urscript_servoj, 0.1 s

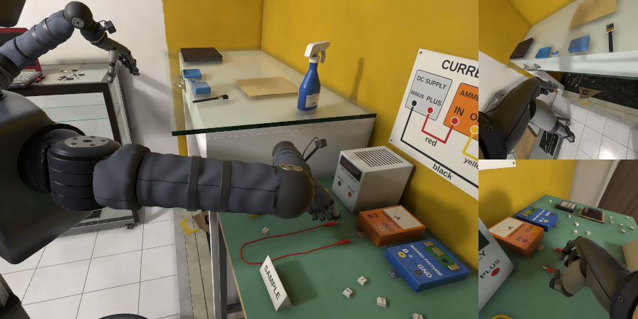R joints 77 64 -95 85 -133 100 -11, 517 -571 50, 36 -34 -87, -69 -73 0, 10, tips 17 29 106, 18 65 108, 6 44 74, -10 40 66, -21 39 59. L joints 100 49 -67 108 74 -97 54, 539 206 338, 0 0 -100, -100 0 0, 96, tips 15 12 123, 21 -106 124, 4 -106 125, -13 -107 122, -28 -104 102. Torso joints 703. Camera -150 -615 599, 76 39 -52, 47 -88 2
servoj([1.3462, 1.1188, -1.6609, 1.4911, -2.3137, 1.7371, -0.1994]) # right
rq_move(227) # right
set_thumb([0.017, 0.029, 0.106]) # right
set_index([0.018, 0.065, 0.108]) # right
set_middle([0.006, 0.044, 0.074]) # right
set_ring([-0.010, 0.040, 0.066]) # right
set_little([-0.021, 0.039, 0.059]) # right
servoj([1.7448, 0.8515, -1.1723, 1.8802, 1.2884, -1.6914, 0.9506]) # left
rq_move(0) # left
set_thumb([0.015, 0.012, 0.123]) # left
set_index([0.021, -0.106, 0.124]) # left
set_middle([0.004, -0.106, 0.125]) # left
set_ring([-0.013, -0.107, 0.122]) # left
set_little([-0.028, -0.104, 0.102]) # left
set_torso([0.703])

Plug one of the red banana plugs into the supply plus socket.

servoj([1.3180, 1.0959, -1.6646, 1.4564, -2.3119, 1.7247, -0.1653]) # right
set_thumb([0.017, 0.029, 0.107]) # right
set_index([0.018, 0.065, 0.107]) # right
servoj([1.7450, 0.8522, -1.1719, 1.8811, 1.2895, -1.6919, 0.9508]) # left
